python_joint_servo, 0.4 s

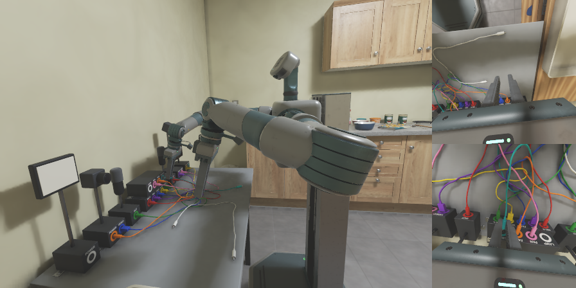R joints 95 12 -101 88 -101 77 -100, 691 11 908, 28 -2 -96, 5 100 0, 10. L joints 111 91 -92 139 -88 92 -132, 403 440 1023, 27 0 -96, 0 100 0, 23. Torso joints 669. Base. Camera 236 1039 1301, 17 -96 -20, -99 -16 -6
right.servo_j([1.654, 0.213, -1.763, 1.527, -1.767, 1.346, -1.739])
right.gripper.move(0.010)
left.servo_j([1.935, 1.585, -1.602, 2.433, -1.532, 1.610, -2.296])
left.gripper.move(0.023)
torso.move(0.669)
base.move(0.000, 0.000, 0.000)

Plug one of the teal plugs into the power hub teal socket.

right.servo_j([1.641, 0.194, -1.756, 1.412, -1.756, 1.322, -1.832])
right.gripper.move(0.000)
left.servo_j([1.932, 1.581, -1.604, 2.429, -1.534, 1.608, -2.297])
